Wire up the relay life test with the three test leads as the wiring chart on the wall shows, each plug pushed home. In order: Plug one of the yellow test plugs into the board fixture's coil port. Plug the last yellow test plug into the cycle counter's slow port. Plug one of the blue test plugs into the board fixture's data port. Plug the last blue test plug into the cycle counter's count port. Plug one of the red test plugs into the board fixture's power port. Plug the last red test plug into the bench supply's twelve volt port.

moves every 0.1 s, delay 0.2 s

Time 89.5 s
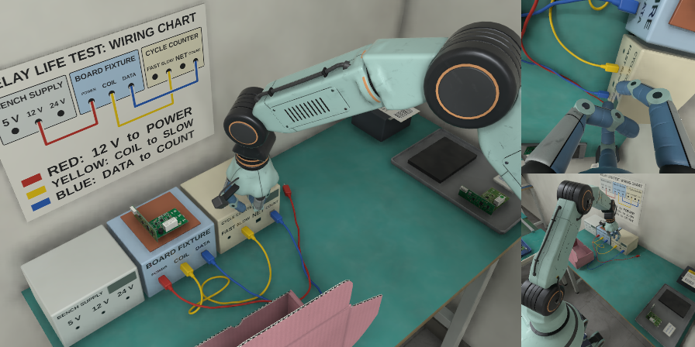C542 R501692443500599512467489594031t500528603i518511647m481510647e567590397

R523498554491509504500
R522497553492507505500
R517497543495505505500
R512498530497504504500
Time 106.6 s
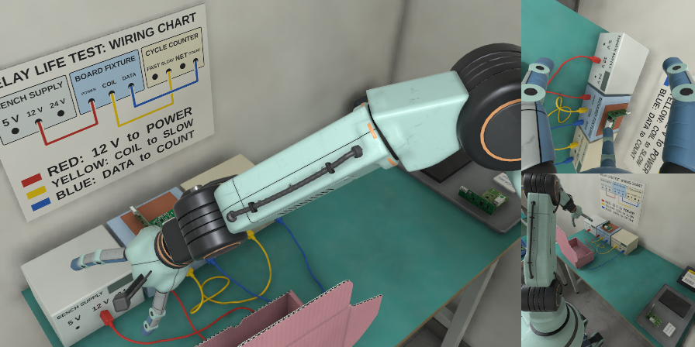C542 R451673381444579526464449578142t500418647i572541646m429541646e563581365

hold
hold
hold
hold
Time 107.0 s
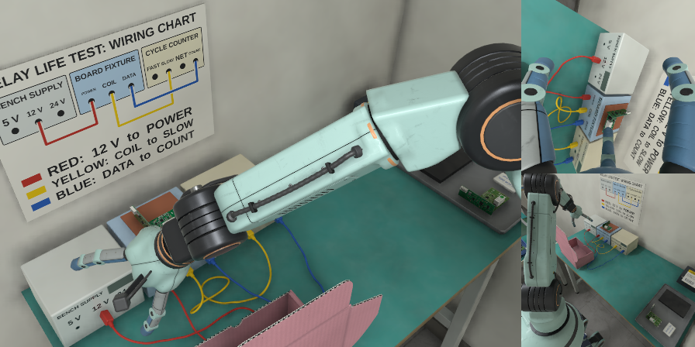C542 R451673381444579526464449578142t500418647i572541646m429541646e563581365

done
